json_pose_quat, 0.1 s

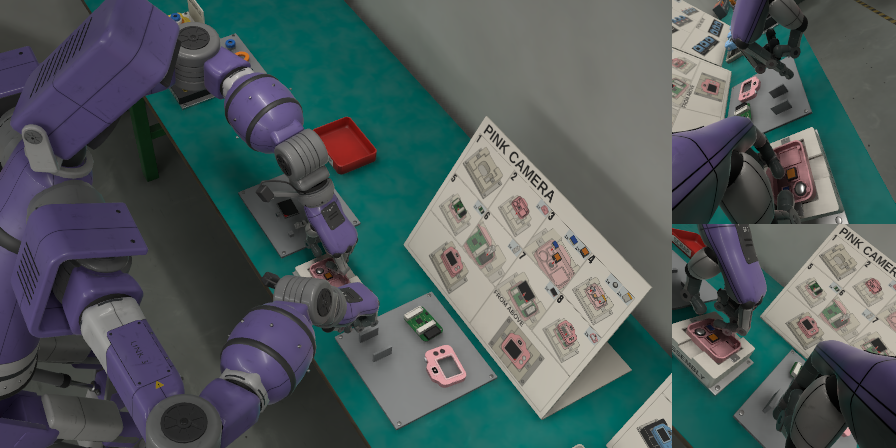R 439 -311 76, 0 1 -100, 97 24 1, 0, tips 21 44 80, 17 48 125, 6 44 75, -10 40 66. L 475 -150 52, -5 17 -98, -30 94 17, 7, tips 18 -31 107, 18 -62 108, 7 -43 70, -10 -40 63. Base. Camera -6 -1117 1437, 30 57 -76, 89 -46 0
{"right": {"position": [0.439, -0.311, 0.076], "rotation": [0.000, -0.615, -0.789, -0.004], "gripper": 0.000, "thumb": [0.021, 0.044, 0.080], "index": [0.017, 0.048, 0.125], "middle": [0.006, 0.044, 0.075], "ring": [-0.010, 0.040, 0.066]}, "left": {"position": [0.475, -0.150, 0.052], "rotation": [0.013, 0.152, -0.985, -0.087], "gripper": 0.007, "thumb": [0.018, -0.031, 0.107], "index": [0.018, -0.062, 0.108], "middle": [0.007, -0.043, 0.070], "ring": [-0.010, -0.040, 0.063]}, "base": [0.000, 0.000, 0.000]}

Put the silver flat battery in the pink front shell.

{"right": {"middle": [0.006, 0.043, 0.075], "ring": [-0.010, 0.040, 0.067]}, "left": {"position": [0.482, -0.148, 0.057], "gripper": 0.006, "thumb": [0.018, -0.032, 0.107], "middle": [0.007, -0.043, 0.073], "ring": [-0.010, -0.040, 0.065]}}
